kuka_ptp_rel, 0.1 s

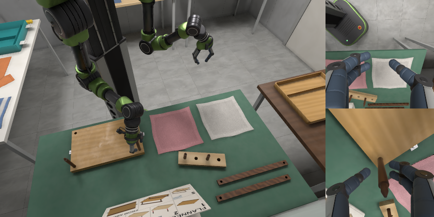R joints 5 -23 121 147 80 65, 339 -296 896, 0 6 -100, -36 93 5, 36, tips 0 -27 145, 12 26 146, -12 26 146. L joints 5 -12 142 -24 -96 -151, 374 294 1068, 0 0 -100, 72 70 0, 36, tips 0 27 145, 12 -26 147, -12 -26 146. Torso joints 732. Base. Camera 722 -533 1773, -38 46 -80, 81 59 -4

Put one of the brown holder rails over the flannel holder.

R: GRIP(36.6)
L: GRIP(35.9)
